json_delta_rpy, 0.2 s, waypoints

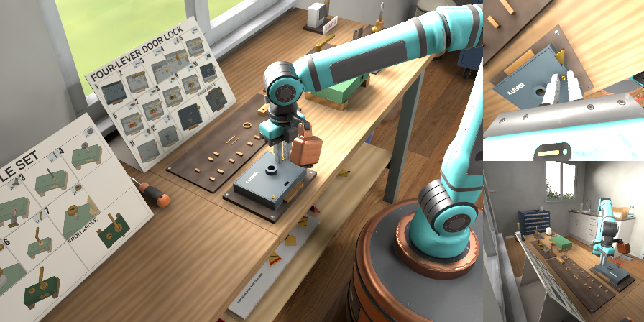R 374 400 907, -1 1 -100, -17 -99 0, 16. Camera -285 1117 1737, 57 -50 -65, -69 -72 -5

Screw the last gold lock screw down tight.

{"arm": {"position": {"x": -0.3, "y": -0.8, "z": 0.7}, "rotation": {"roll": 0.3, "pitch": -0.3, "yaw": 35.0}}}
